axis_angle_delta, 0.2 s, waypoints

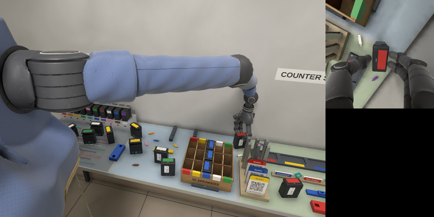R 682 -940 101, 0 1 -100, 98 21 1, 44, tips 0 -34 177, 15 32 178, -15 32 178. Base. Camera -378 -494 923, 86 4 -51, 4 -100 -1

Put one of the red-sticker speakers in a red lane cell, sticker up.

position: 0.0 0.0 0.0; rotation: 0.08 -0.95 0.30 0.1; gripper: 2.4; thumb: 0.0 0.6 0.0; index: 0.0 -0.5 0.0; middle: 0.0 -0.6 0.0
base: 0.0 0.0 0.0
